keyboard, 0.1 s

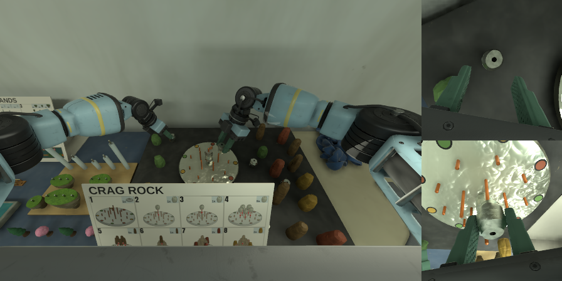R 46 442 395, -37 91 -19, 48 1 -88, 33. L -215 493 523, 25 91 32, 78 0 -63, 52. Base. Head 0 46. Camera 566, 0 72 70, 100 0 0

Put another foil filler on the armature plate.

R> a1 f3 x4
